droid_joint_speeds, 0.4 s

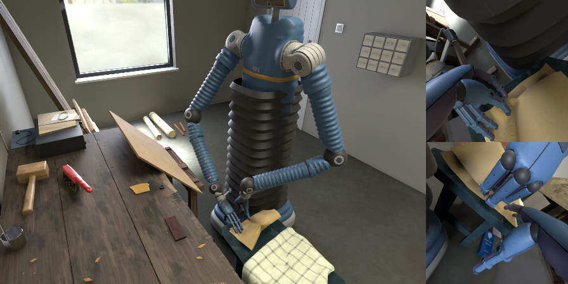R joints 34 15 -109 67 -18 2 57, 331 131 325, -2 22 -98, 9 97 22, 116, tips 16 -20 141, 26 154 118, 4 172 118, -16 157 118. L joints -17 24 -33 98 18 -62 -56, 258 187 387, 2 43 -90, -6 90 43, 16, tips 10 -11 144, 23 -41 141, 6 -43 141, -9 -35 59. Torso joints 446. Camera 1142 1066 1569, -51 -71 -48, -81 58 1

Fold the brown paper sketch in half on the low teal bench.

[0.00, 0.00, 0.00, 0.00, 0.00, 0.00, 0.00, 0.00, 0.000, 0.000, 0.000, 0.000, 0.000, 0.000, 0.000, 0.000, 0.000, 0.000, 0.000, 0.000, -0.07, 0.03, 0.11, 0.19, 0.15, -0.06, 0.14, 0.86, 0.000, 0.000, 0.000, 0.000, 0.000, 0.000, 0.000, 0.000, 0.000, 0.000, 0.000, 0.000, 0.000]
